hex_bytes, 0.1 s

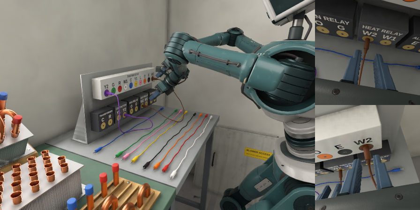R 13 173 1125, -63 71 31, 44 1 90, 22. L -18 273 1011, -63 71 32, 46 0 89, 22. Base. Camera 1253, 1 30 96, 100 -2 0

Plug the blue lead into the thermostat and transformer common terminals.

7E280A78D7F880480ACDD7FD7EA6E58107F67EECBA800800800
